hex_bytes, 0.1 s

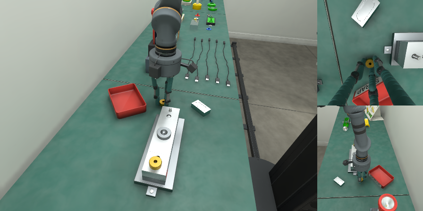R 27 444 526, 0 100 0, 48 0 -88, 28. Camera 462, 1 66 75, 100 -2 0

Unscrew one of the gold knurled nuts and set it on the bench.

800800800800800800B42
